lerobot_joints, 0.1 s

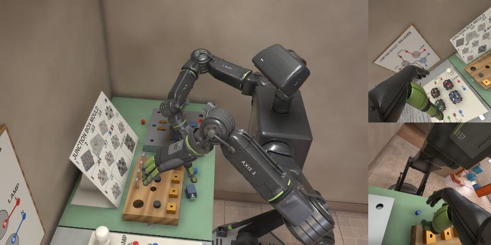R joints 96 34 -106 107 -51 75 87, 317 -84 117, 0 -1 -100, -91 41 0, 43, tips 15 18 124, 24 76 125, 6 76 126, -10 40 66, -21 40 59. L joints 12 115 30 102 113 -89 23, 352 390 471, 0 0 -100, -100 0 0, 96, tips 15 12 123, 21 -106 124, 4 -106 125, -13 -107 122, -28 -104 102. Torso joints 420. Base. Camera 278 1019 1173, 6 -77 -63, -99 -10 3
{"right_j1.pos": 96.1, "right_j2.pos": 33.6, "right_j3.pos": -106.3, "right_j4.pos": 107.3, "right_j5.pos": -50.9, "right_j6.pos": 75.0, "right_j7.pos": 87.4, "right_grip.pos": 45, "right_thumb_x.pos": 15.3, "right_thumb_y.pos": 18.0, "right_thumb_z.pos": 124.3, "right_index_x.pos": 23.5, "right_index_y.pos": 75.7, "right_index_z.pos": 125.2, "right_middle_x.pos": 6.5, "right_middle_y.pos": 75.9, "right_middle_z.pos": 125.6, "right_ring_x.pos": -9.8, "right_ring_y.pos": 40.0, "right_ring_z.pos": 65.8, "right_little_x.pos": -21.1, "right_little_y.pos": 39.5, "right_little_z.pos": 59.2, "left_j1.pos": 12.3, "left_j2.pos": 114.6, "left_j3.pos": 30.5, "left_j4.pos": 102.1, "left_j5.pos": 112.5, "left_j6.pos": -88.8, "left_j7.pos": 23.4, "left_grip.pos": 100, "left_thumb_x.pos": 15.0, "left_thumb_y.pos": 12.0, "left_thumb_z.pos": 123.1, "left_index_x.pos": 21.1, "left_index_y.pos": -105.6, "left_index_z.pos": 124.2, "left_middle_x.pos": 4.0, "left_middle_y.pos": -106.2, "left_middle_z.pos": 125.3, "left_ring_x.pos": -12.6, "left_ring_y.pos": -106.9, "left_ring_z.pos": 121.5, "left_little_x.pos": -28.2, "left_little_y.pos": -104.4, "left_little_z.pos": 102.2, "t1.pos": 419.9, "forward.pos": 0.0, "left.pos": 0.0, "turn_left.pos": 0.0}

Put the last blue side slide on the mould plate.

{"right_j1.pos": 93.7, "right_j2.pos": 17.4, "right_j3.pos": -104.2, "right_j4.pos": 98.8, "right_j5.pos": -51.2, "right_j6.pos": 81.1, "right_j7.pos": 79.6, "right_grip.pos": 44, "right_thumb_x.pos": 15.4, "right_thumb_y.pos": 17.8, "right_thumb_z.pos": 124.3, "right_index_x.pos": 23.5, "right_index_y.pos": 76.1, "right_index_z.pos": 125.3, "right_middle_x.pos": 7.0, "right_middle_y.pos": 76.2, "right_middle_z.pos": 125.2, "right_ring_x.pos": -9.8, "right_ring_y.pos": 40.0, "right_ring_z.pos": 65.6, "right_little_x.pos": -21.2, "right_little_y.pos": 39.5, "right_little_z.pos": 58.9, "left_j1.pos": 12.5, "left_j2.pos": 114.5, "left_j3.pos": 30.4, "left_j4.pos": 102.2, "left_j5.pos": 112.5, "left_j6.pos": -88.9, "left_j7.pos": 23.5, "left_grip.pos": 100, "left_thumb_x.pos": 15.0, "left_thumb_y.pos": 11.9, "left_thumb_z.pos": 123.1, "left_index_x.pos": 21.1, "left_index_y.pos": -105.6, "left_index_z.pos": 124.2, "left_middle_x.pos": 4.0, "left_middle_y.pos": -106.2, "left_middle_z.pos": 125.3, "left_ring_x.pos": -12.6, "left_ring_y.pos": -106.9, "left_ring_z.pos": 121.5, "left_little_x.pos": -28.2, "left_little_y.pos": -104.3, "left_little_z.pos": 102.2, "t1.pos": 420.0, "forward.pos": 0.0, "left.pos": 0.1, "turn_left.pos": 0.0}
